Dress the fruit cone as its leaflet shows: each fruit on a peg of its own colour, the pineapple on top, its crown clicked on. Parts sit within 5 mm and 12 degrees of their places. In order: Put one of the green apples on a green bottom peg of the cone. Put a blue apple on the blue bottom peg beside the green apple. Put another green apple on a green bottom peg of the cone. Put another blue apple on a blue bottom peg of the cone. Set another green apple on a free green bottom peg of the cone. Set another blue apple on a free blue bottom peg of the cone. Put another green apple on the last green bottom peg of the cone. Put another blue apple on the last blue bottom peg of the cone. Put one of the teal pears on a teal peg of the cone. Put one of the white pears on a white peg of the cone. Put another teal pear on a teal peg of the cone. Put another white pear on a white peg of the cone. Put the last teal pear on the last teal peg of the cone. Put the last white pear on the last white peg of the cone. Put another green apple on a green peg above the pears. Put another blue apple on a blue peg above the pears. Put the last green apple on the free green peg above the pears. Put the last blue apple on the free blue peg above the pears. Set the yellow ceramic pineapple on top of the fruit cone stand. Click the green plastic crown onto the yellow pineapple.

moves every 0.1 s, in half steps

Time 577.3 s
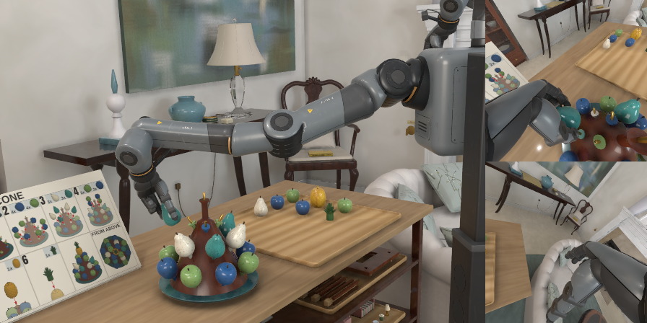C513 R655533724501600500495500600096t517487622i529606623m506607625r482607621e735520675 L450615602546588492537473411039t517484624i526427625m506428624r487458557e522559584

L495520474496496499500
L499512488498498499500
L499506496
hold
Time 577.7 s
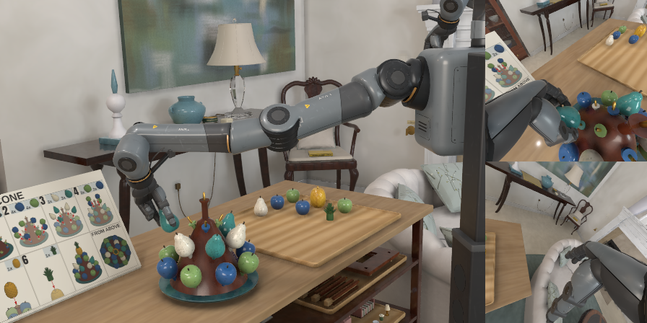C513 R655533724501600500496500600096t517487622i529606623m506607625r482607621e735520675 L450618599547588492539471413039t517484624i526427625m506428624r487458557e521557586

L498502501
hold
hold
L504510499
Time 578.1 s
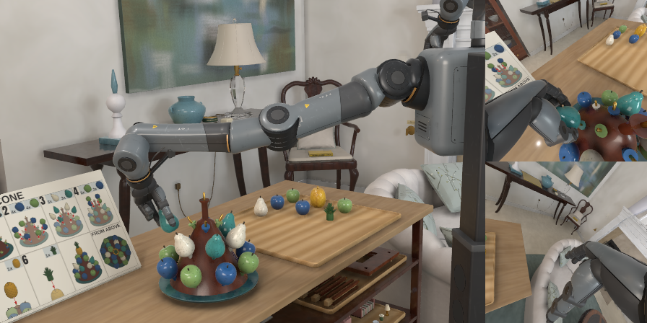C513 R655533725501600500496500600096t517487622i529606623m506607625r482607621e735520675 L450618599547588491539471413039t517484624i526427625m506428624r487458557e521557586

L510524499
L515532500
L515532500
L514528498
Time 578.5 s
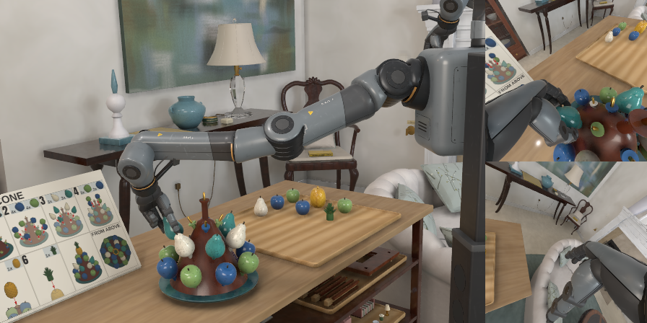C513 R655533724501600500496500600096t517487622i529606623m506607625r482607621e735520675 L452623599547588491539471413039t517484624i526427625m506428624r487458557e524563583

L512526497
L508518498
hold
hold
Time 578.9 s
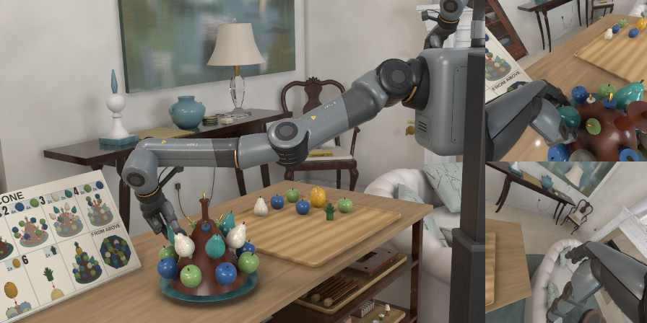C513 R655533725501600500495500600096t517487622i529606623m506607625r482607621e735520675 L454627598547588491539471413039t517484624i526427625m506428624r487458557e525566581

Lt501484498i500507499r500499499
Lt501492500i500504500m500504499
L500502500498498501500t500501500i500499500m500500501r500501500
L500502500498496501500m500499500r500501501
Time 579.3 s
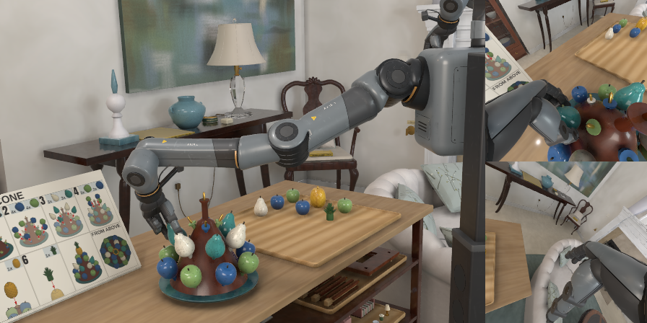C513 R655533725501600500495500600096t517487622i529606623m506607625r482607621e735520675 L454627599547588491540470413042t517486624i526426625m506427625r487458556e526566581

Lt500501500i500498500m500498500
L499502498498498501500t500501500i500498500m500498500
L498498501498498501500t500503500i500497500m500497500
L494492502t500507500i501491500m500489500r500501504
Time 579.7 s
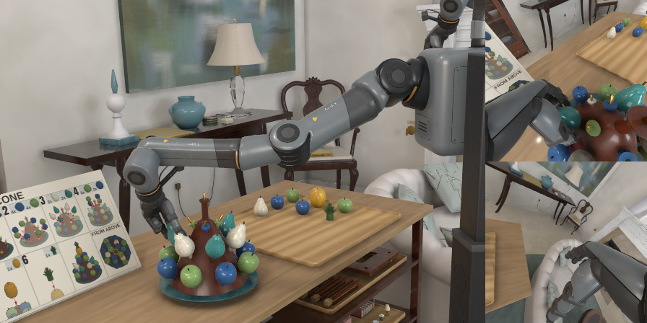C513 R655533725501600500496500600096t517487622i529606623m506607625r482607621e735520675 L454626599547588491541469414048t517488624i526423625m506424625r487458557e526566580

L492486500i501490500m500489500r500501505
L486478502502504499500t500503500r500502506
L482466503504506499500r500500505
L484438508503504503500r500500504
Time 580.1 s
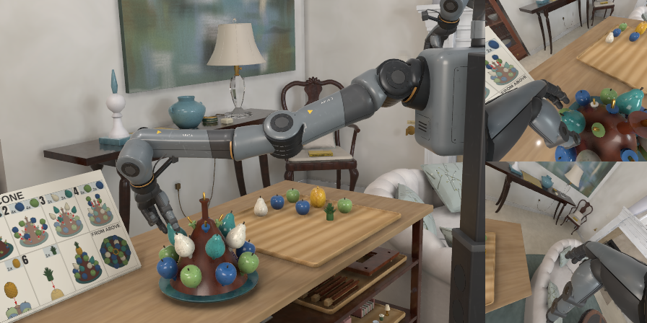C513 R655533725501600500496500600096t517487622i529606623m506607625r482607621e735520675 L451619599547588492539471413061t517493624i527414625m506414625r487460564e523561583

L492422519502500506500
L516448547500498508500
L537486579500498508500r500500501
L548508597502498508500
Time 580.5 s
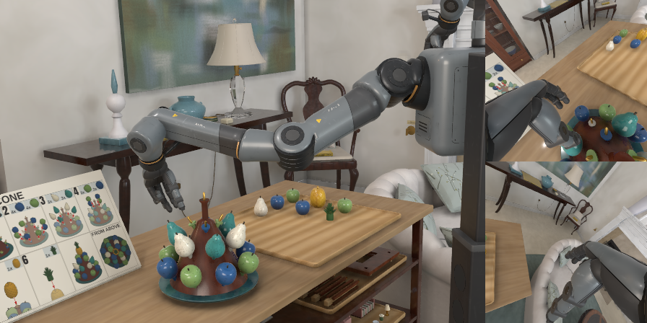C513 R655533724501600500495500600096t517487622i529606623m506607625r482607621e735520675 L454610609541591492541473413061t517493624i527414625m506414625r487460566e528567576

L548514603503498510500
L547516601503498510500
L547516599502498508500
L546514598502498508500e519528508
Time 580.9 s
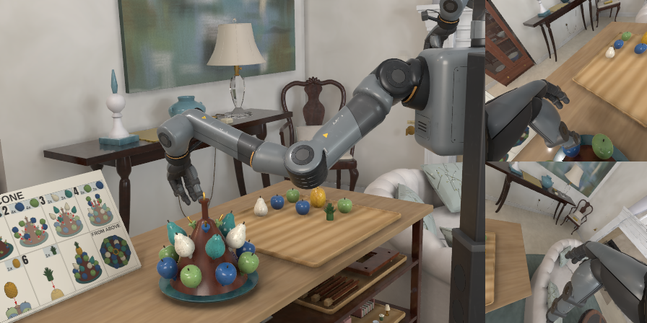C513 R655533725501600500496500600096t517487622i529606623m506607625r482607621e735520675 L465613634534594493545478413061t517493624i527414625m506414625r487460567e535578576

L546512598503500510500
L546514598503500510500
L547516599502498508500
L547514599502498508500
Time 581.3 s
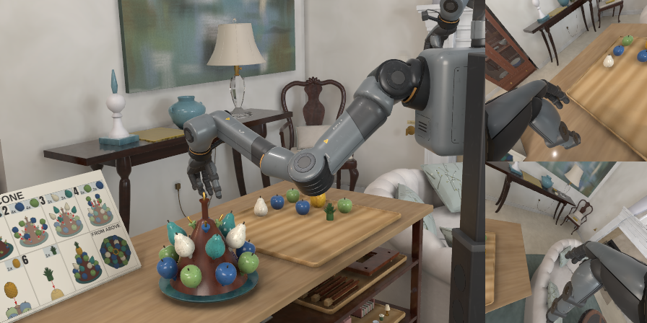C513 R655533724501600500496500600096t517487622i529606623m506607625r482607621e735520675 L474615653528596494547481414061t517493624i527414625m506414625r487460567e538584580

L546514598503498510500
L546514598503498510500
L546512598503498510500
L546514598503498510500
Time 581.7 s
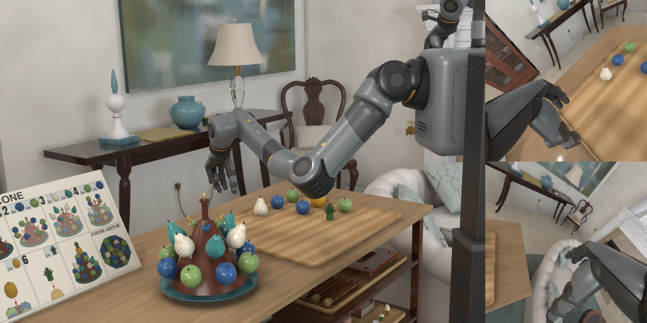C513 R655533724501600500496500600096t517487622i529606623m506607625r482607621e735520675 L486618677521598496549486414061t517493624i527414625m506414625r487460567e539588587

L547514599503500510500
L547514599503500510500
L546514598503498510500
L546514598503498510500
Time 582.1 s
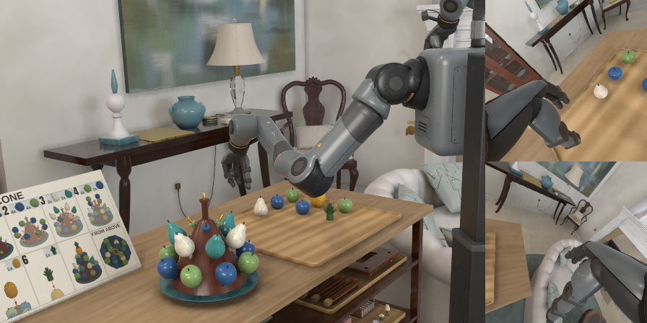C513 R655533725501600500496500600096t517487622i529606623m506607625r482607621e735520675 L495621696514599497550490414061t517493624i527414625m506414625r487460567e540590599

L546514598503498510500
L546516598503498510500
L546522596501498510500
L541542584501498510500
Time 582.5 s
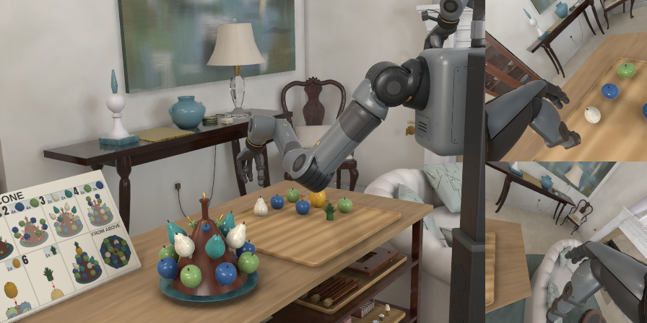C513 R655533725501600500496500600096t517487622i529606623m506607625r482607621e735520675 L507625720506600498552495415061t517493624i527414625m506414625r487460567e543592614

L532560566503498510500
L518562539503500510500
L508552514
L502534501
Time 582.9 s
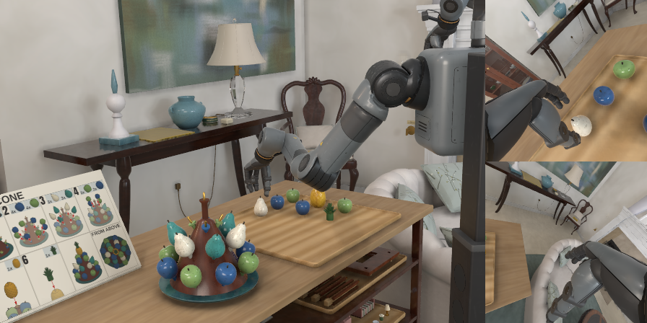C513 R655533725501600500496500600096t517487622i529606623m506607625r482607621e735520675 L511637728501600499552498415061t517492624i527414625m506414625r487460567e548594621

L499516498502498501500
hold
hold
hold
hold
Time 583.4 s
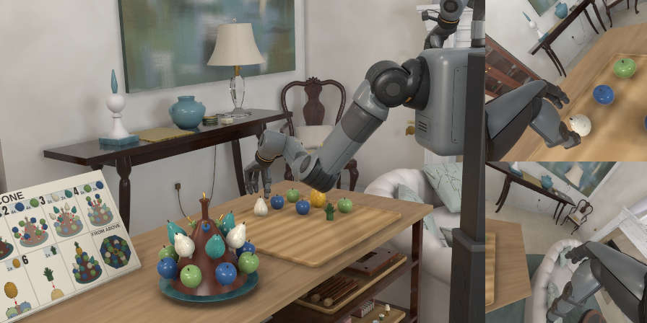C513 R655533725501600500495500600096t517487622i529606623m506607625r482607621e735520675 L511638727500600499553499415061t517492624i527414625m506414625r487460567e548594621

L500528500t500498500i500502500m500503500
L501552502t500496500i500504500m500505500
L501560502i500504500m500505500
L501554502t500496500i500505500m500506500
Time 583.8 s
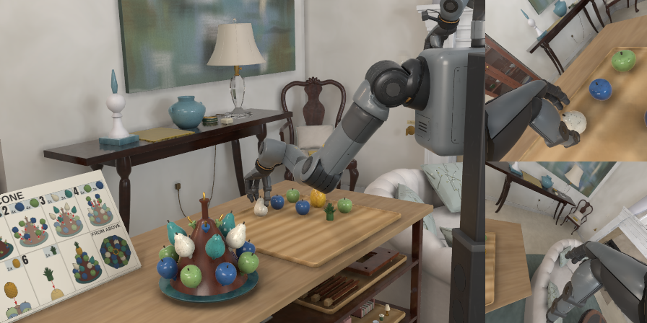C513 R655533725501600500495500600096t517487622i529606623m506607625r482607621e735520675 L511647727501600499553499415055t517490624i527417625m506419625r487460567e550595622

L500540500t500496500i500505500m500506500
L500524500500500500500i500505500m500506500
L500512500t500496500i500505500m500506500
Lt500496500i500505500m500506500
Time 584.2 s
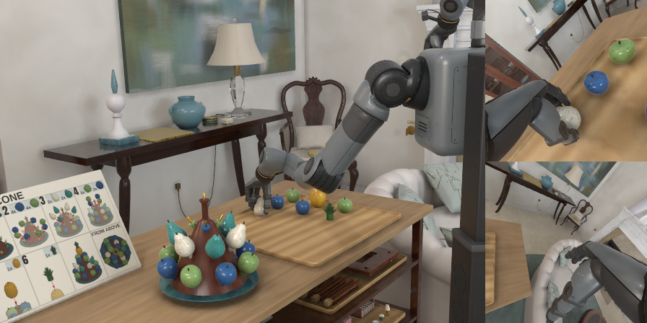C513 R655533725501600500495500600096t517487622i529606623m506607625r482607621e735520675 L511652728500600499553499415044t517486624i526423625m506426625r487460567e551596623

Lt500501500i499506500m500501500
Li499506500m500500499
Lt500496500i500501500m500503499
Lt501488498i500502499m500506498r500500498
Lt501482498i500505499m500508498r500500497
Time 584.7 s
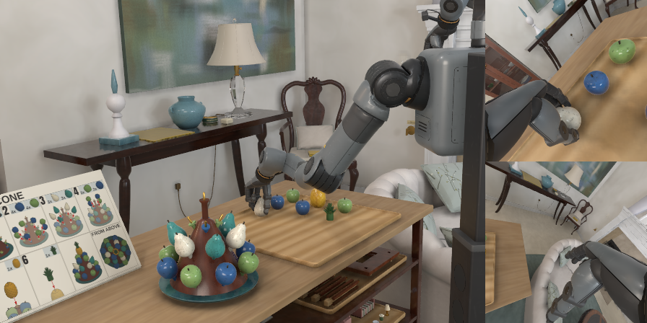C513 R655533725501600500496500600096t517487622i529606623m506607625r482607621e735520675 L511652728500600499553499415041t517486624i526427625m506428625r487460566e551596623

Lt501485498r500500497
L499498498i499507499m500508498r500500497
L497478488498498501500t501486498r500500497
L489456474496496499500r500500497
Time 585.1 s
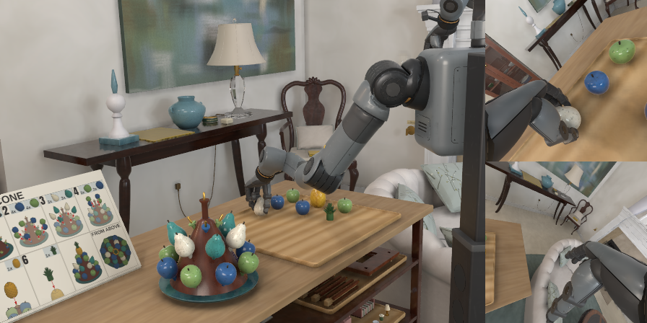C513 R655533725501600500496500600096t517487622i529606623m506607625r482607621e735520675 L510650726500600499554499416040t517484624i526427625m506428625r487460562e551596622

L478452446494492500500
L466460418490486501500t501485498r500500497
L461464405487484499500t501484497i499508498m500509497
L460466403487484499500r500499498
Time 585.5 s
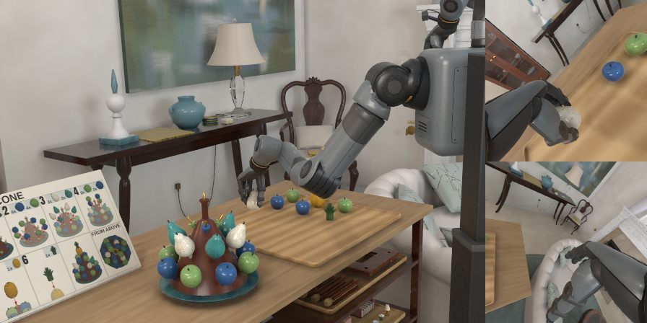C513 R655533724501600500495500600096t517487622i529606623m506607625r482607621e735520675 L503641711501600492561493421040t517484624i526427625m506428625r487460559e547596611

L460466403487484499500r500499498
L461466405487484499500
L461466405488484501500
L460466403488484501500i500507499r500498499
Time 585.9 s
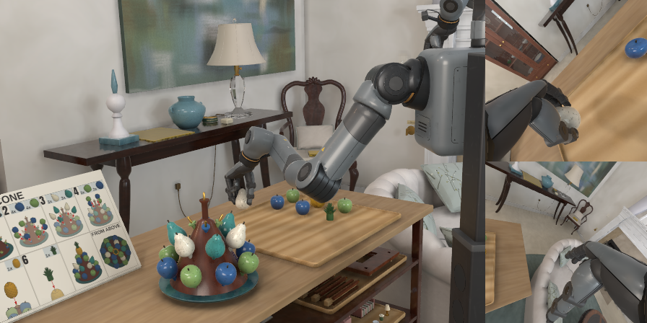C513 R655533725501600500495500600096t517487622i529606623m506607625r482607621e735520675 L494633690502599484570487430040t517484623i526428625m506428624r487459557e545594598

L460466403487484499500
L460466403487484499500
L460468403485482500500e486478456
L459468405485482500500
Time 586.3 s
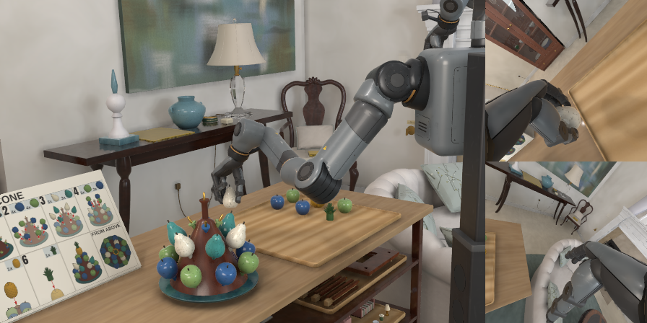C513 R655533725501600500495500600096t517487622i529606623m506607625r482607621e735520675 L485625668504597476578481441040t517484623i526427625m506428624r486457556e543591587

L459466405487484499500
L460466403487484499500
L460466403487484499500
L461468405487484499500
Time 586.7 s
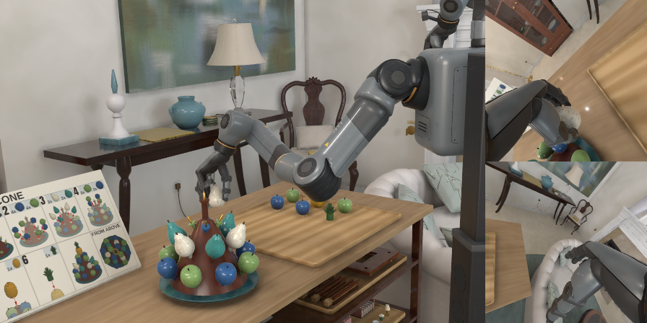C513 R655533725501600500495500600096t517487622i529606623m506607625r482607621e735520675 L476617647508594468585476453040t517484623i526427625m506428624r486457556e542587579

L461468405488484501500
L461470405488484501500
L463488406485482500500e492476471
L469510413484480500500e495480474
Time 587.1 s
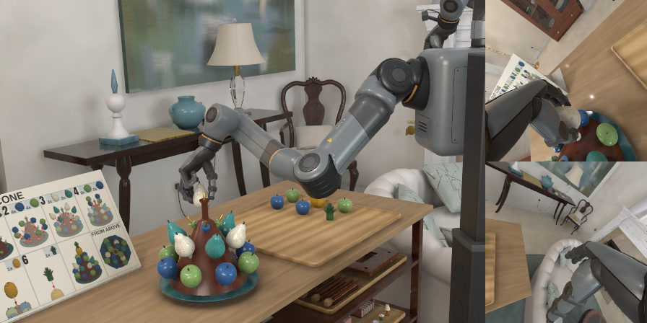C513 R655533725501600500495500600096t517487622i529606623m506607625r482607621e735520675 L467611625513591461590473467040t517484623i526427625m506428624r486457556e541582572

L480530441488484501500
L493538473492490500500
L500530492
L502516499498498501500
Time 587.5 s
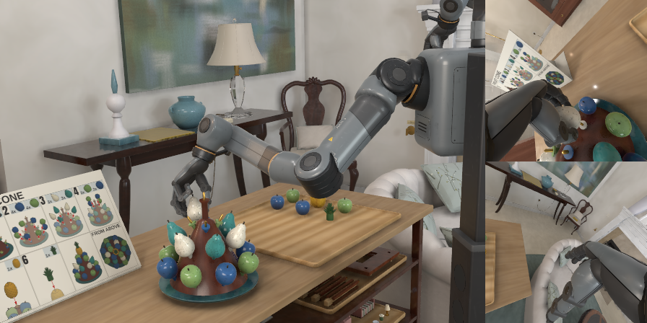C513 R655533725501600500496500600096t517487622i529606623m506607625r482607621e735520675 L465617617516588456593471476040t517484623i526427625m506428624r486457556e542582570

hold
hold
hold
L500502500
L499504498
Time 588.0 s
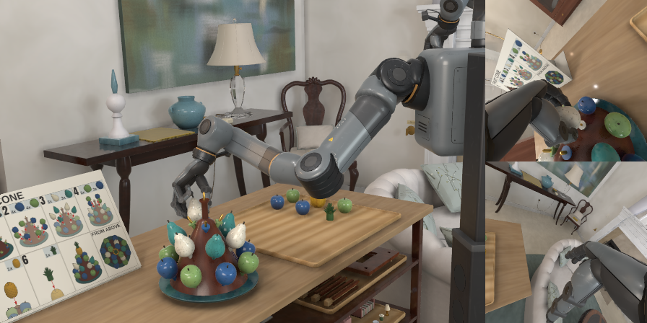C513 R655533724501600500496500600096t517487622i529606623m506607625r482607621e735520675 L465617617516588456593471477040t517484623i526427625m506428624r486457556e542582570

L502516493
L506528490
L505532488
L505530486
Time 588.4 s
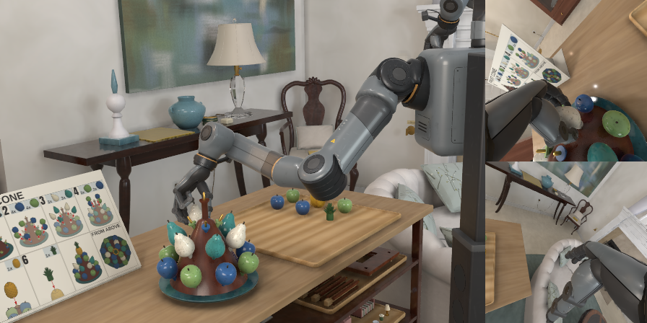C513 R655533725501600500496500600096t517487622i529606623m506607625r482607621e735520675 L466622615517588456593471477040t517484623i526427625m506428624r486457556e544583569

L505526488
L504522491
L502514493
hold
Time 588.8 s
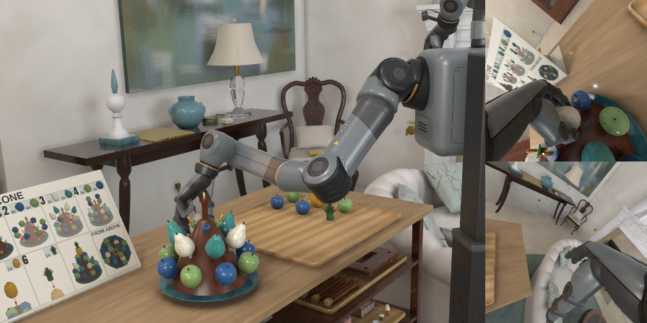C513 R655533725501600500495500600096t517487622i529606623m506607625r482607621e735520675 L466626613516588456593471477040t517484623i526427625m506428624r486457556e546584568

hold
L500502500498498501500t501492499i500504499m500504499
Lt500501500i500501500m500501500
L500502500501498502500i500499500m500499500
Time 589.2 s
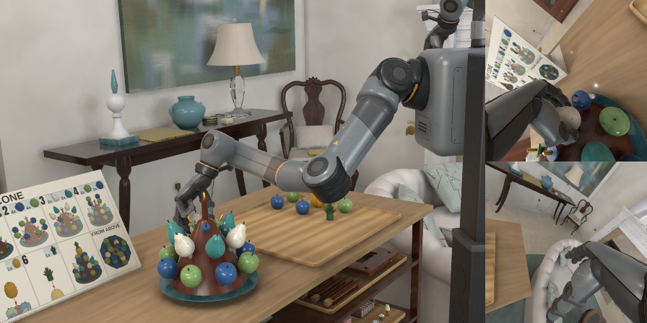C513 R655533725501600500496500600096t517487622i529606623m506607625r482607621e735520675 L466626613517588455593471478041t517486623i526427625m506428625r486457556e546584568

L500502500501498502500t500501500i500498500m500498500
L500500500498496501500t500501500i500497500m500497500
Lt500502500i500497500m500497500
L497494505t500507500i501491500m500490500r500502504
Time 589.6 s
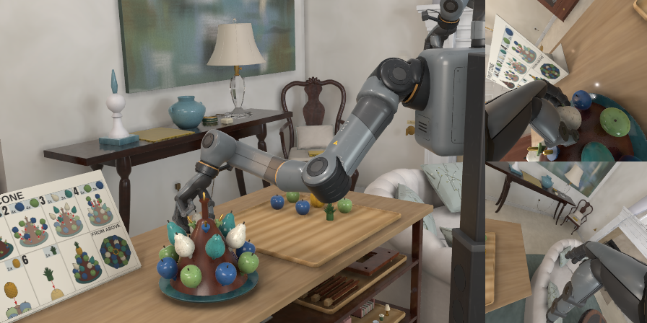C513 R655533725501600500495500600096t517487622i529606623m506607625r482607621e735520675 L466626613517588455594472480047t517488623i526424625m506424625r486457556e546585568

L498486509t500507500i501490500m500489500r500501505
L500478516502504499500t500504500r500501505
L505472526504506499500r500501506
L524472545504502501500t500499500
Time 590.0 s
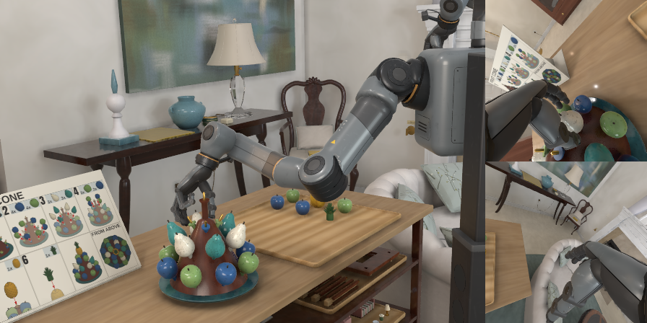C513 R655533724501600500495500600096t517487622i529606623m506607625r482607621e735520675 L467620618516588456593472477062t516493623i527415625m506414625r487459564e544584570

L548478566505496503500r500501504
L567490574507494502500e505516519
L575502573507494502500
L577508573507494504500
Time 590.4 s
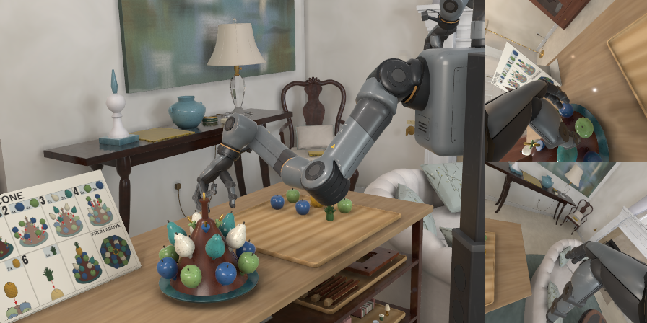C513 R655533725501600500496500600096t517487622i529606623m506607625r482607621e735520675 L480618632515591460595475479061t517492623i527414625m506414625r487460566e546588574

L577508573507494504500
L577510573507494502500
L577510573507494502500
L577510573507494504500
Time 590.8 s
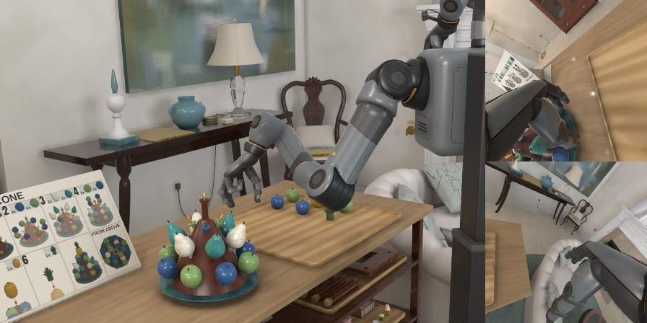C513 R655533725501600500496500600096t517487622i529606623m506607625r482607621e735520675 L499620650514593467596480483061t517492623i527414625m506414625r487460566e550594581

L577508575509494504500
L577508573509494504500e510518545
L577508573507494504500
L577510573507494502500
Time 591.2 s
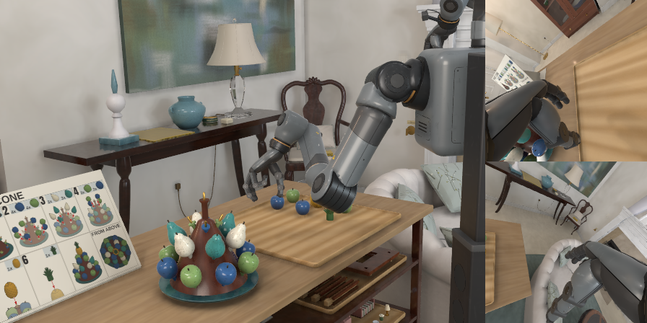C513 R655533724501600500496500600096t517487622i529606623m506607625r482607621e735520675 L517622666511596473598484486061t517492623i527414625m506414625r487460566e553598590

L577510573507494502500
L577510573507494504500e554530571
L577510573507494504500e580536578
L579508574509496504500e577526575
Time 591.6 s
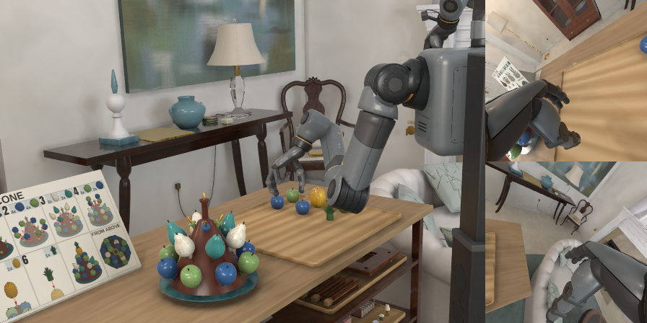C513 R655533725501600500496500600096t517487622i529606623m506607625r482607621e735520675 L534623682510597479599488490061t517492623i527414625m506414625r487460566e564605605

L579508574509496504500e561514567
L577510573507494504500e552504563
L574510572507494504500
L577510573507494504500
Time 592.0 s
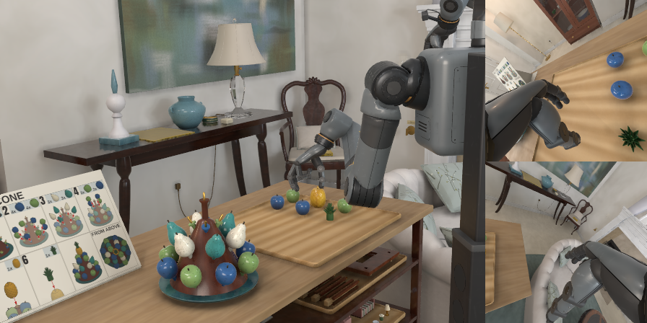C513 R655533725501600500496500600096t517487622i529606623m506607625r482607621e735520675 L552625698507599485599492493061t517492623i527414625m506414625r487460566e577606618

L577510573507494504500
L577510573509494504500
L577508573509494504500
L577510573509494504500
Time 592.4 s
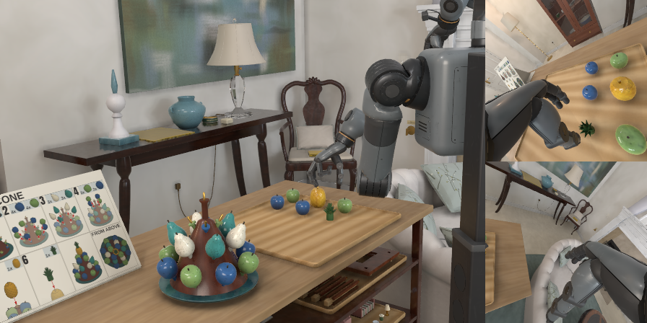C513 R655533725501600500496500600096t517487622i529606623m506607625r482607621e735520675 L567626712504599490600495497061t517492623i527414625m506414625r487460566e586604631

L576516571509494504500
L566538561509494504500
L554558550509494504500e514484531
L530560529507496502500e494492516
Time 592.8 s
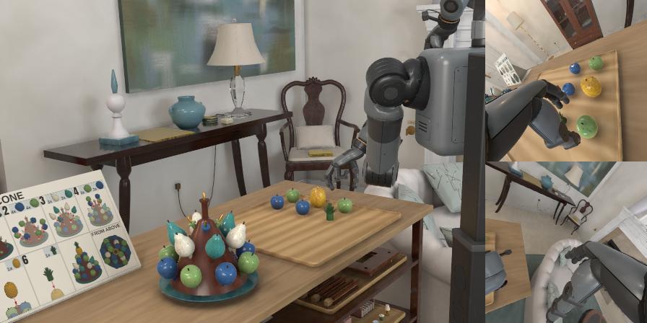C513 R656533725501600500496500600096t517487622i529606623m506607625r482607621e735520675 L583635727501600497600499502061t517492623i527414625m506414625r487460566e593599640

L509550510504498501500e490500503
L500532500504498501500
L499514498
hold
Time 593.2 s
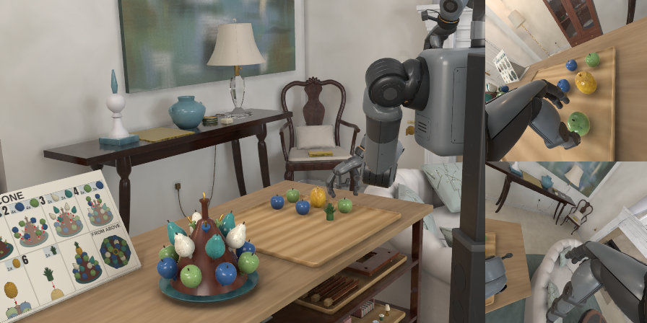C513 R655533724501600500495500600096t517487622i529606623m506607625r482607621e735520675 L583641727500600499600500503061t517492623i527414625m506414625r487460566e592599640

L500504500
hold
hold
L501526502t500497500i500502500m500503500
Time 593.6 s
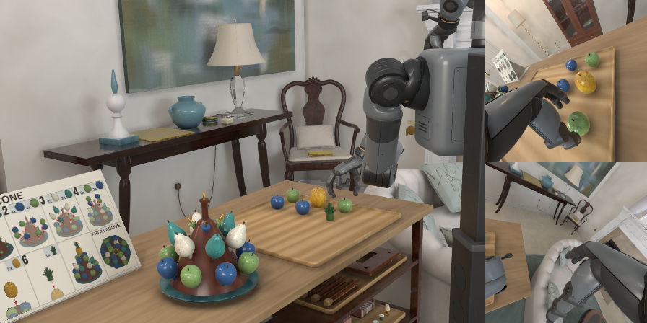C513 R655533725501600500495500600096t517487622i529606623m506607625r482607621e735520675 L583641728500600499600500503061t517492623i527414625m506414625r487460566e592599640

L501550504499500498500t500494500i500505500m500505500
L501552504m500505500
L499540502t500495500i500505500m500505500
L500522500t500496500i500505500m500505500
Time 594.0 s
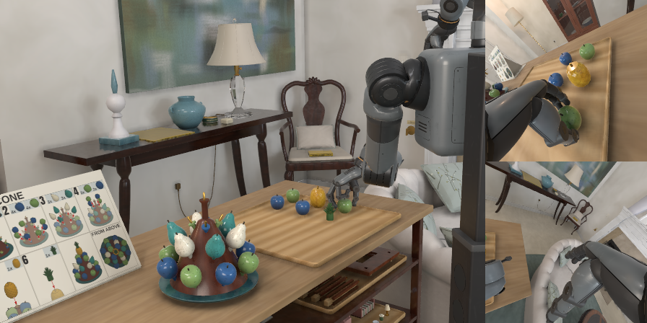C513 R655533725501600500495500600096t517487622i529606623m506607625r482607621e735520675 L584651728501600499600499503049t517486623i527420625m506420625r487460566e593599641

Lt500496500i500505500m500505500
L499502498t500502500i500505500m500505500
Lt500498500i500501500m500501500
Lt501490499i500503499m500503499r500500498
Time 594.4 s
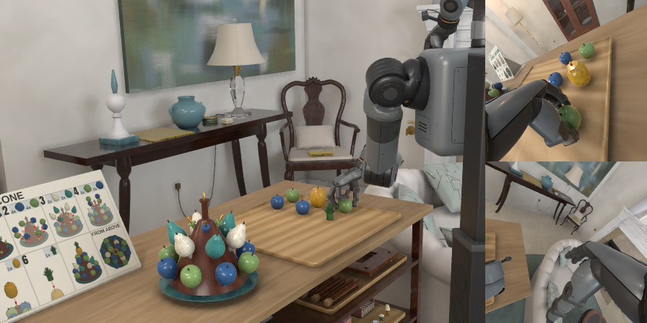C513 R655533724501600500495500600096t517487622i529606623m506607625r482607621e735520675 L584651728501600499600499503046t517486624i526423625m506424625r487460566e593599641

Lt501483498i500505499m500504498r500500497
Lt501483498i500506499m500506498
Lt501484497i499509499m500508498r500500497
L500498500m500509498r500500497
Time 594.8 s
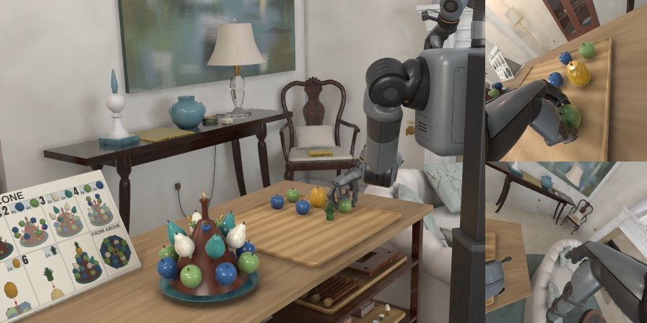C513 R655533725501600500496500600096t517487622i529606623m506607625r482607621e735520675 L584651728501600499600499503043t517483623i526423625m506423624r487460562e593599641

L500474500501498502500
L499446496501496502500r500500497
L492430477501492504500
L484430453502486508500
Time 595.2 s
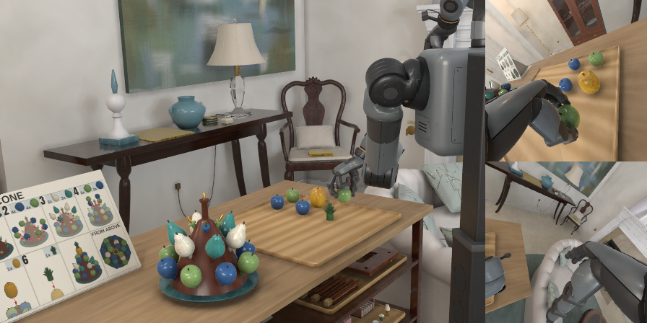C513 R655533725501600500496500600096t517487622i529606623m506607625r482607621e735520675 L583641726499600500600501506043t516484623i526424625m506424624r487460559e593600639

L475448426503482510500r500499498
L467468405503482510500
L461476399503484510500e516528419
L461478397503484510500t501483498r500499499e537520418
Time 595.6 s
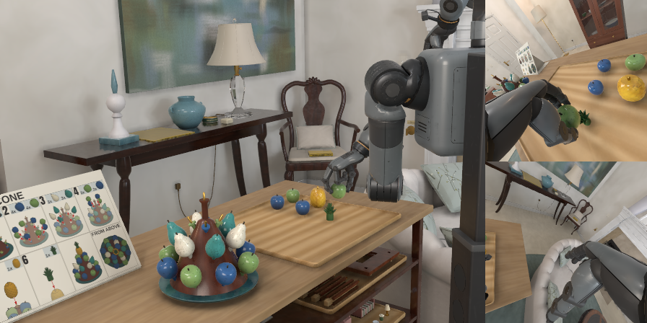C513 R655533725501600500495500600096t517487622i529606623m506607625r482607621e735520675 L574630705492600503598508520043t516484623i526424625m506424624r487459557e593606625

L463478396502482508500e535514421
L463478398503482510500e525510423
L461478399501482510500e518506425
L459478399501482510500e512502427
